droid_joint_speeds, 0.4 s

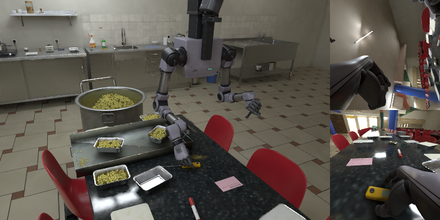R joints -14 8 103 17 -45 35, 437 -264 775, 19 49 -85, 90 -43 -5, 35, tips 15 12 124, 24 80 126, 5 44 74, -11 40 66, -27 38 60. L joints -12 9 126 92 -33 -126, 499 132 1048, 98 -17 -11, 7 80 -60, 0, tips 21 -44 81, 20 -45 124, 5 -43 75, -11 -40 66, -27 -38 60. Torso joints 497. Base. Camera 1388 -878 1599, -83 38 -40, 41 91 1

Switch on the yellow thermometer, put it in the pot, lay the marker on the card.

[0.00, -0.01, -0.03, 0.00, 0.02, -0.01, 0.64, 0.000, 0.000, 0.000, 0.000, 0.000, 0.000, 0.000, 0.000, 0.000, 0.000, 0.000, 0.000, 0.000, 0.000, 0.000, 0.00, 0.00, 0.00, 0.00, 0.00, 0.00, 1.00, 0.000, 0.000, 0.000, 0.000, 0.000, 0.000, 0.000, 0.000, 0.000, 0.000, 0.000, 0.000, 0.000, 0.000, 0.000, 0.000, 0.000, 0.000, 0.000]
